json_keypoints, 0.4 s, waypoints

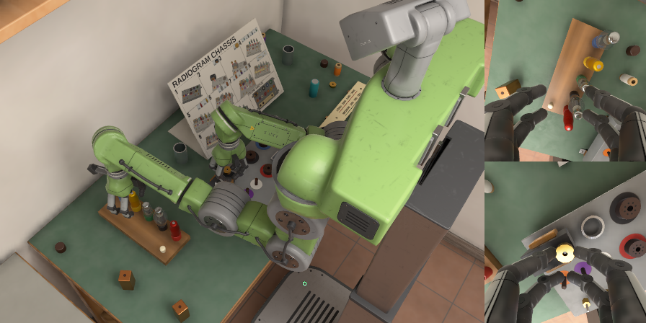R 417 11 128, 0 0 -100, -45 -89 0, 20, tips 18 -18 147, 18 18 147, -18 9 145, -18 -10 144. L 551 282 185, 0 -1 -100, 33 -94 0, 50, tips 18 33 147, 18 -33 147, -18 -33 147, -18 33 147. Base. Camera -115 659 1341, 35 -47 -81, -79 -61 1
{"right": {"points": [416.8, 11.2, 247.8, 426.1, 29.1, 127.9, 408.0, -6.4, 127.8], "thumb": [18.1, -17.9, 147.0], "index": [18.4, 17.9, 147.0], "middle": [-18.4, 9.2, 144.6], "ring": [-18.4, -9.6, 144.2]}, "left": {"points": [550.7, 282.3, 304.6, 562.2, 248.7, 184.8, 539.1, 314.7, 184.4], "thumb": [18.4, 33.1, 146.8], "index": [18.4, -32.8, 146.7], "middle": [-18.4, -32.8, 146.7], "ring": [-18.4, 32.8, 146.7]}, "base": [0.0, 0.0, 0.000]}

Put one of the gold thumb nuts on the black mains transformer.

{"right": {"points": [429.9, 20.2, 245.7, 441.8, 22.7, 125.7, 417.6, 18.3, 125.8], "thumb": [18.4, -10.8, 144.7], "index": [18.4, 9.5, 144.1], "middle": [-18.4, 10.3, 144.6], "ring": [-18.4, -9.9, 144.8]}, "left": {"points": [551.4, 281.5, 304.6, 562.9, 247.7, 184.7, 539.5, 314.2, 184.5], "thumb": [18.4, 33.6, 146.5], "index": [18.4, -32.8, 146.9], "middle": [-18.4, -32.8, 146.9], "ring": [-18.4, 32.8, 146.9]}, "base": [0.0, 0.2, -0.001]}
